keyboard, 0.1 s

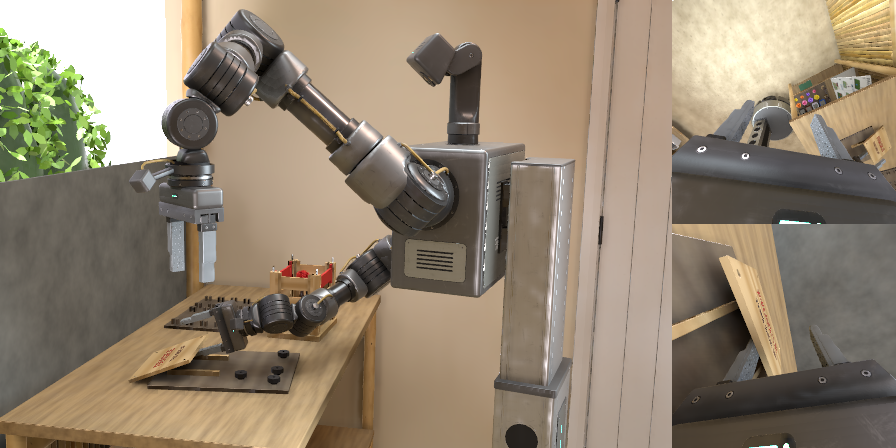R -327 537 1735, -95 30 4, -30 -95 1, 69. L -205 236 1097, 1 100 0, -62 1 78, 80. Base. Camera 618, 0 15 99, 100 -2 0

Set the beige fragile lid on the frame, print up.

R> f3 l1 x40
